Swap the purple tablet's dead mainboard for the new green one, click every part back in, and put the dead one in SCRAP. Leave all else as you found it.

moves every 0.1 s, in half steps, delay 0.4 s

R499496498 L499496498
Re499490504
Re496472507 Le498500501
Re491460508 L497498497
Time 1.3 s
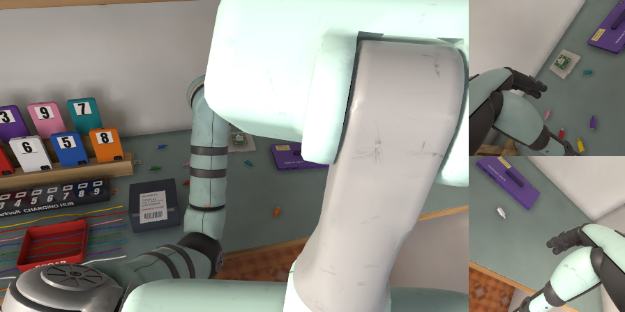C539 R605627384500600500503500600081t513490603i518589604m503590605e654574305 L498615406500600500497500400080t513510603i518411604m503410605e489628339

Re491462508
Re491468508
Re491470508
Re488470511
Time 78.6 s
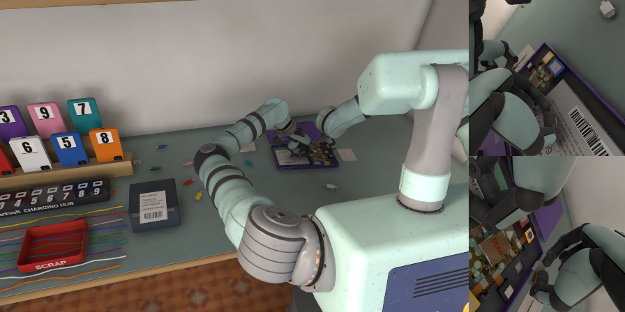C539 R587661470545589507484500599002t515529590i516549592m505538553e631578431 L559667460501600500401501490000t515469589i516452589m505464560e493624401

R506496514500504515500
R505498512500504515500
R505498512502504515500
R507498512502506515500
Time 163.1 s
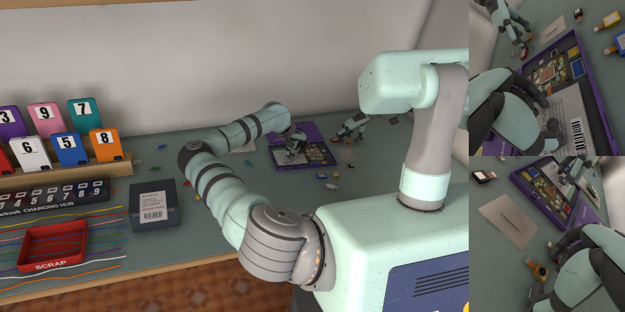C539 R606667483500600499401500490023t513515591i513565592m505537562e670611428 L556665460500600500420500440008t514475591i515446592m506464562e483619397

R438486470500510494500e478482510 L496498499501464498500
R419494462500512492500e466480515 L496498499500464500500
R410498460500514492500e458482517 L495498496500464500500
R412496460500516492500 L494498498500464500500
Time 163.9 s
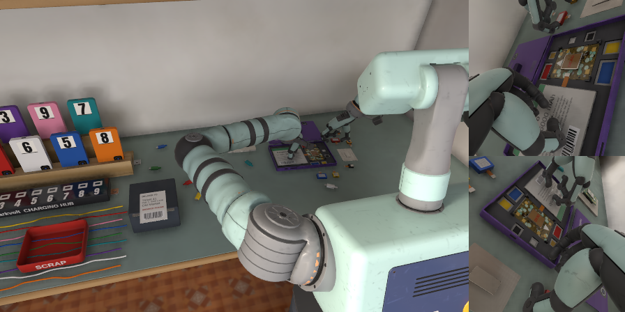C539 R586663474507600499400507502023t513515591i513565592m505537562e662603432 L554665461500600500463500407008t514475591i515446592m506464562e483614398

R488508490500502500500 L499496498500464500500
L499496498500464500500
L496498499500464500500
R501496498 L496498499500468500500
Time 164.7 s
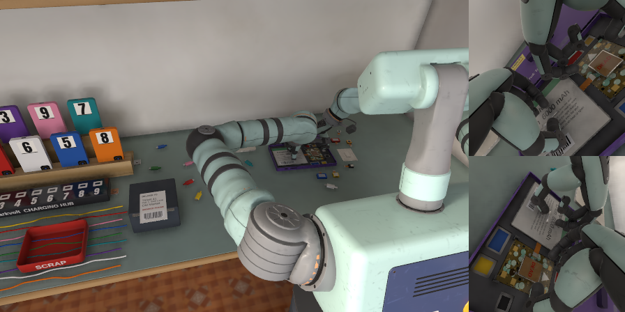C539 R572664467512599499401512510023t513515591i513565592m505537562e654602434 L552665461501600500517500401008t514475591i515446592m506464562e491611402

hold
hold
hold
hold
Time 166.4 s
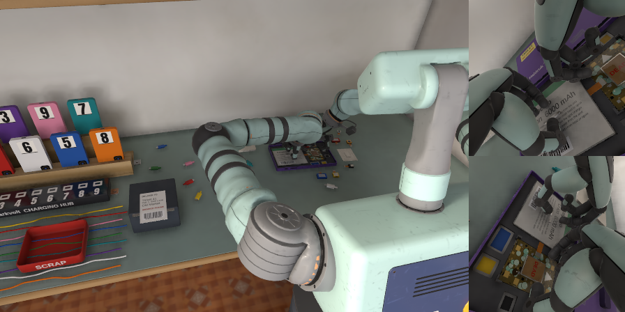C539 R572666467512599499401512510023t513515591i513565592m505537562e654603434 L552666461500600500528500404008t514475591i515446592m506464562e492611403

R501516496499500498500i500501501
R503516497
R503516497i499502503
hold
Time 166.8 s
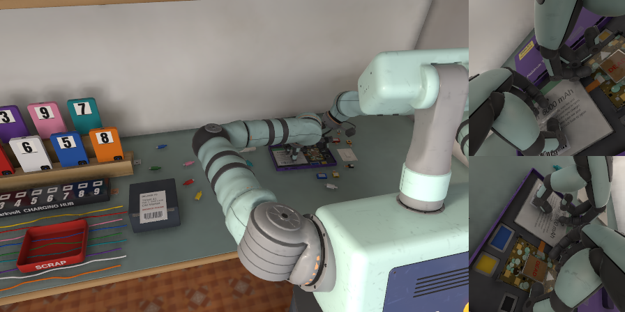C539 R572667467511599499401511510023t513515591i514563590m505537562e654604434 L551667461500600500528500404008t514475591i515446591m506464562e493611403

Ri499503504
hold
Ri499504505 Lt500499500i500502501
Lt500496500i500505501
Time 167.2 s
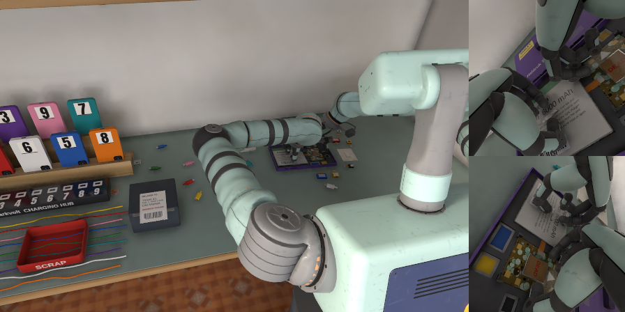C539 R572667467510599499401510510022t513515590i514562589m505537562e653604434 L552667461500600500528500404008t514475591i515446591m506464562e493611403

Ri499505505
Li500505500
Ri499506505 Lt500498500i500505500
Li500505500
Lt500497500i500505500
Ri498507506 Lt500496500i501505500
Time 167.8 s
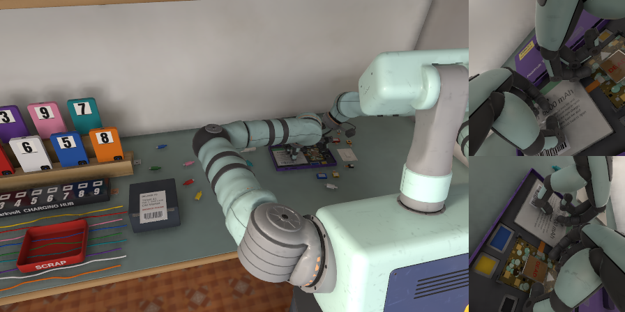C539 R572667467510600499401510510022t513515590i514562590m505537562e654604434 L552667461500600500528500404002t514472591i515451592m506464562e493612403

Lt500496500
Ri498508506 Lt500496500i500499500
Lt500500499i500501499
Ri498509505 Lt501494496i501507496m500500499
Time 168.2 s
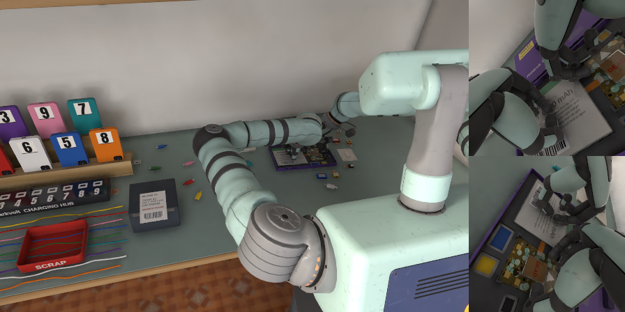C539 R572667467510600499401510510022t513515590i514562590m505537562e654604434 L552667461500600500528500404000t514469591i516455592m506464562e493612403

Lt501497497i501506497m500500498
Ri498510504
Lt501496498i501506497m500500498
Lt501495498i501507497
Ri498511504 Lt501494497i502507496
Li502508496m500500499
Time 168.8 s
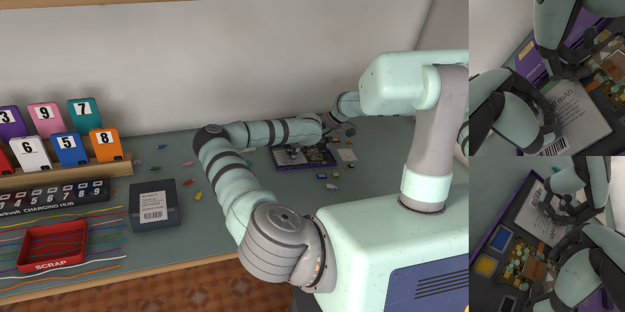C539 R572667467510600499401510510022t513515590i514563591m505537562e654604434 L552667461500600500528500404000t515467590i516456592m506464560e493612403

Lt501493497i501509495
Lt501492496
Ri498511504 Li498509494m500500499
Lt503491495i501510493
Ri498511504
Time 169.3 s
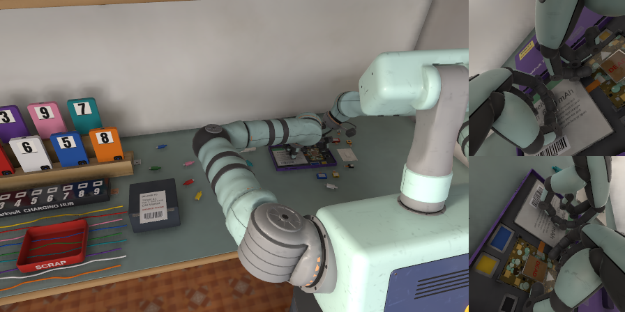C539 R572667467510600499401510510023t513515590i514563591m505537562e654604434 L551666461500600500528500404000t515467590i520457592m506464559e493612403

Lt503490494i502511492
Lt504489494m500499499
Lt504488493i503512491
hold
Li503513490
Ri498511505 Lt504487492i503514490m500500499
hold
Ri498512505 Lt505486491i504515489
hold
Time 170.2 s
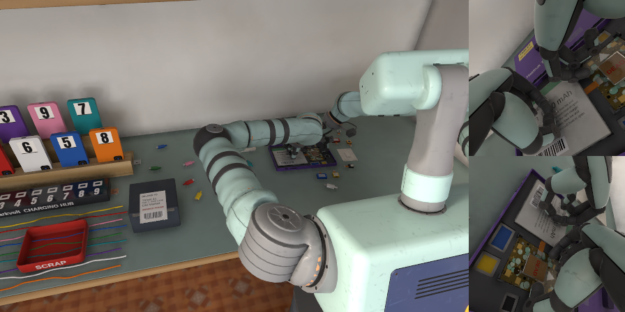C539 R572667467510600499401510510023t513515590i513564591m505537562e654604434 L552666461500600500528500404000t513467590i516456592m506463556e493612403

Lt505485491i504516488
Lt505484490i504516487m500500499
hold
Lt505483489i504517486
hold
Lt505482488i504518485
hold
Lt506481487i505519484m500500499
hold
Lt506480486i505520483
Ri498513505
Lt506479485i505520482m500500499
hold
L497496497t507478484i506521480
L497492497
L496490499
L498488499
L498486499
L498490499
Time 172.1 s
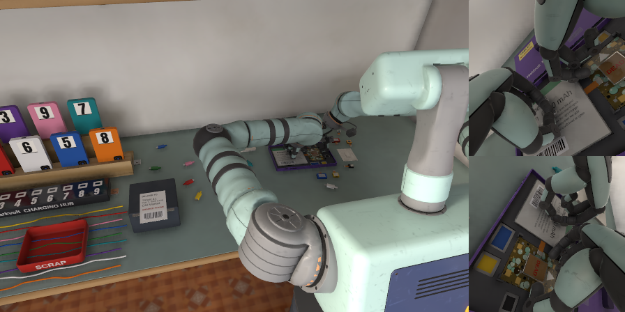C539 R572667467509600499401510510023t513515590i513564591m505537562e654604434 L552666461500600500528500404000t513467591i516456592m506463553e493611403

Ri498512504
hold
hold
Rt500504500i500498502 Lt506481487i505519483m500499499
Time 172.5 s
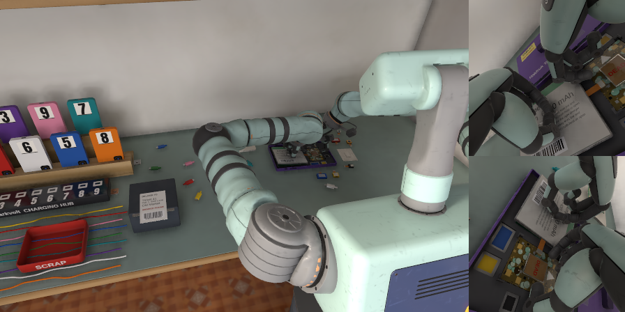C539 R572667467510600499401510510023t513515590i513565592m505537562e654604434 L552664461500600500528500404000t513467591i516456593m506463553e493610403

R501518498t500502500i500498500 Lt506485490i504516486
R501512498t500504499i501495499m500500498 L498494499t506488493i504514489
R503504497t501506499i501493499m500500497 L498486499t506490493i503512490
R505496497i501494499 L501480498t505491494i502511491
R505492497i501494499m500500497e491488502 L499480496t504491495i502510493
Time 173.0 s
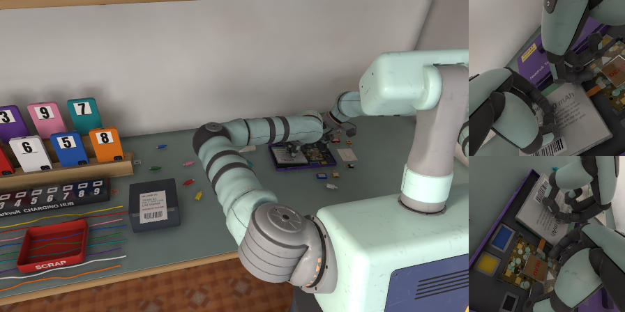C539 R572667467510600499401510510021t513516590i513563591m505537562e654604434 L552664461500600500528500404000t513467591i516456593m506462553e493610403

R501484496501502498500t500504499i500496499e494484500 L500478492t504491496i502509494
R499480496501506498500t500497501i500503502m500500504e496488499 L500474485500502500500t503492496i501508494
R501486496502516501500i499504502 L500480465
R503492497502526501500m500500504 L501494440500502500500i501506495
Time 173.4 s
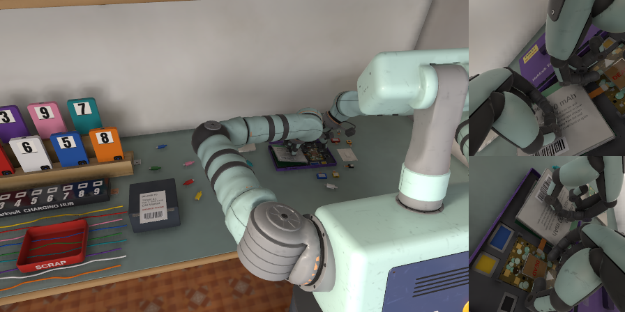C539 R572667467511599498401511510013t514522590i515557590m505537559e653602434 L552662461500600500528500404000t515468591i516457592m506462552e492608403

R504498495502532501500 L500500419500504500500
R504498495503534503500 L502498407498506499500e477482487
R504496495503536503500 L500498404498506501500t499491495i499506497
R504496495501538502500 L501504409498504501500t499493496
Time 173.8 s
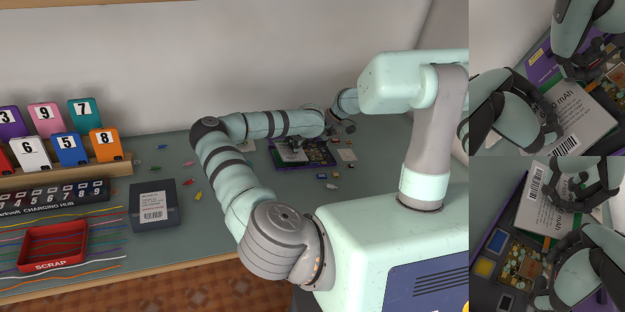C539 R573664467511599498402511519015t514520590i514559591m505537562e655598433 L552658456500600500527500404000t516468592i517458591m506462552e489605402

R505498497501538502500 L500518434
R505498497503536503500 L500530463498502499500
R503498497503536503500 L501534484i501506496
R504498495501538502500 L500528494
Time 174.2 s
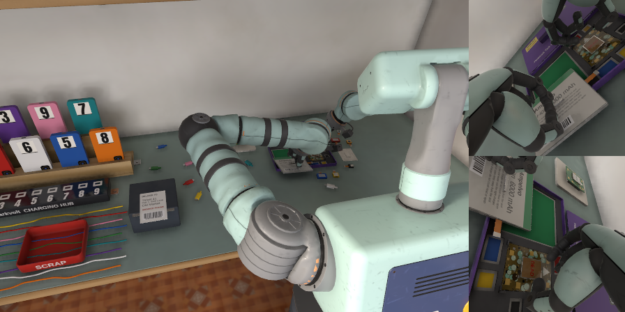C539 R574664466509600497411509544016t514519590i514559591m505537562e656593432 L552658437500600501523501403000t516466590i517458591m506462552e485601399

R505496495501538502500 L501518496t500495497i500505497m500500499
R504496495503536503500 L501510496t500499499i499501499m499500500
R504496495504536501500 Lt500499499m499501502
R504498495502538501500 L501500498t500499499m500501504
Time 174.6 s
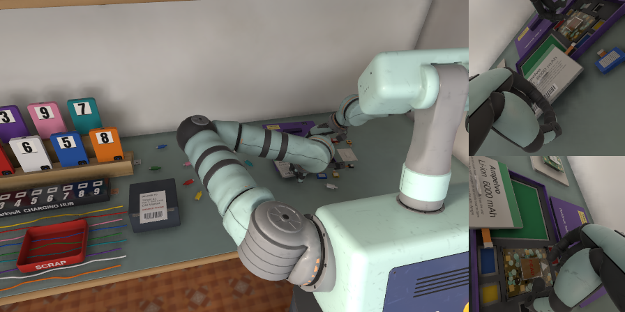C539 R574664466506600497426506567016t514519590i514559591m505537562e655590432 L552665430500600500522500402000t515466590i517458591m506462552e485605399

R504498495501538502500
R504496495503536503500 Lm500500503
R505496497503536503500e474490503 Li500501500
R503498497501532502500
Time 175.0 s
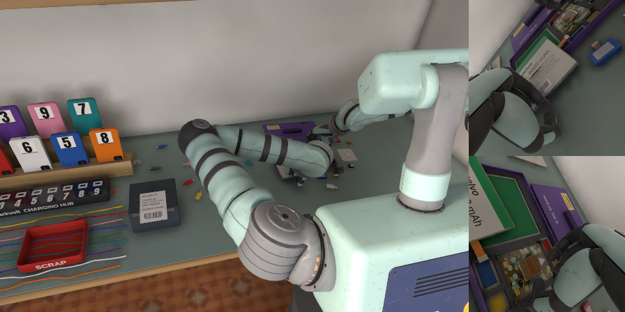C539 R575663465504600498448504585016t514519590i514559591m505537562e653589432 L552667430500600500522500402000t515467590i516458591m505462553e485606399

R501496496502526501500
R501496496502520501500
hold
hold
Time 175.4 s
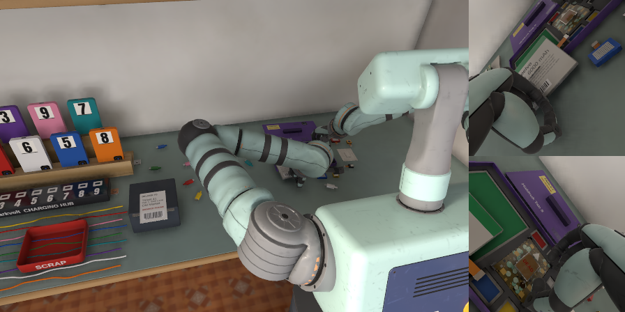C539 R576663465501600499473501596016t514519590i514559591m505537562e649587432 L553667430500600500522500402000t515467590i516458591m505463557e485606400

hold
R491504495
R481510494
R481514494 L499498498
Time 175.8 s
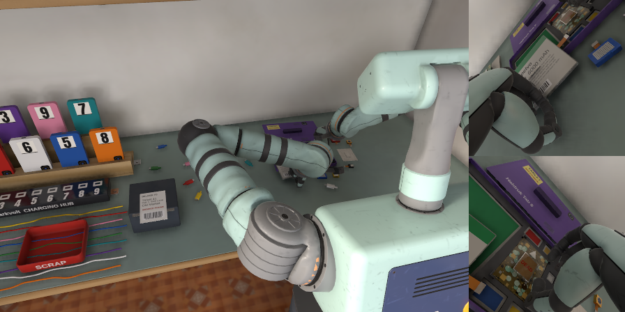C539 R576663465500600500484500599016t514519590i514559591m505537562e647586432 L552667430500600500522500402000t515467590i516458591m505463557e485606400

R485514496
R493512496
R499506498
hold
